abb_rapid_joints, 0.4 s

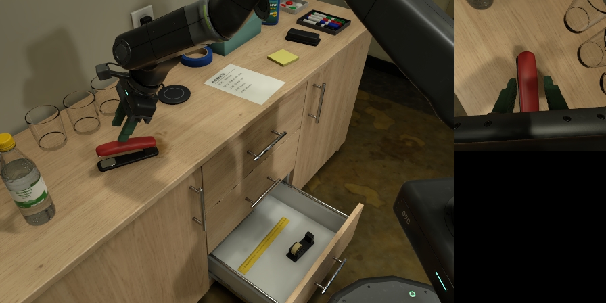R joints 29 67 51 23 37 -67, 717 -375 831, 50 0 -87, 33 -93 19, 40. Torso joints 468. Camera 539 345 1394, -7 -74 -67, -100 10 -1
MoveAbsJ [29.2,66.9,51.2,23.1,37.5,-66.7], vmax, fine, tool0;
g_MoveTo 39.9;
Set_torso [467.7];

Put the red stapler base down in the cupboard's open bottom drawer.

MoveAbsJ [30.2,66.4,53.4,26.7,36.1,-71.1], vmax, fine, tool0;
g_MoveTo 66.0;
